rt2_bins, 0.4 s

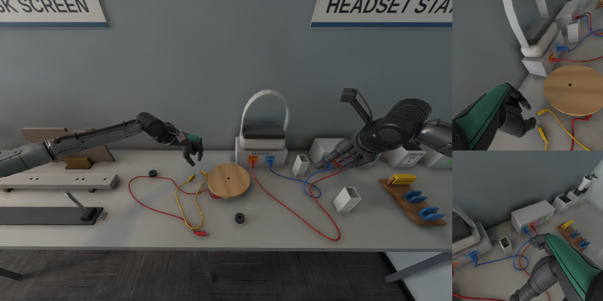R 487 -300 171, 16 40 -90, 55 -79 -25, 96, tips 15 -16 121, 21 110 122, 4 110 123, -13 111 120, -27 102 103. L 579 112 86, -9 -10 -99, -81 58 2, 8, tips 15 -30 124, 15 -63 125, 6 -44 75, -10 -40 66, -21 -39 60. Base. Head 0 35. Camera 134 0 523, 75 0 -66, 0 -100 0

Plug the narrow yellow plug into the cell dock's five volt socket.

0 128 128 128 128 128 128 0 128 128 128 128 128 128 128 128 128 128 128 128 128 128 128 140 123 105 131 124 117 232 128 128 128 128 128 128 128 128 128 128 128 128 128 128 128 128 128 128 128 128
